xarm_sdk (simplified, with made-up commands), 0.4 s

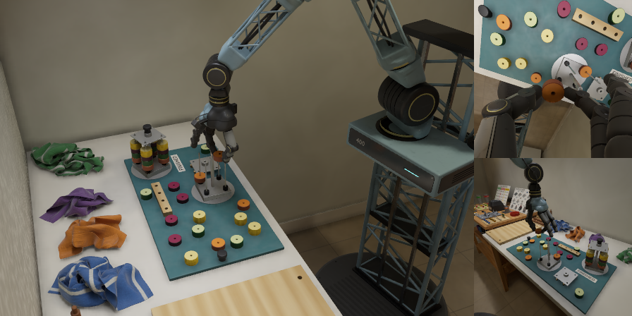R 552 -289 219, 0 -2 -100, 11 -99 2, 36, tips 0 -30 176, 30 96 176, 0 29 178, -30 95 176. Camera 1274 897 1104, -46 -70 -55, -83 55 0
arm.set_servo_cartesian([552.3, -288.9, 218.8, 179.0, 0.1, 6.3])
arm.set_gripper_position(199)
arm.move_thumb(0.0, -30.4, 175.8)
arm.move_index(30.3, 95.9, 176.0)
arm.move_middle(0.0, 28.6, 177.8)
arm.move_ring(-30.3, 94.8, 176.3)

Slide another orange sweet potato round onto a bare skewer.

arm.set_servo_cartesian([506.5, -374.6, 217.0, 178.9, 0.2, 14.9])
arm.set_gripper_position(116)
arm.move_thumb(0.0, -24.6, 173.9)
arm.move_index(30.3, 95.3, 176.4)
arm.move_middle(0.0, 20.7, 175.4)
arm.move_ring(-30.3, 94.4, 176.6)
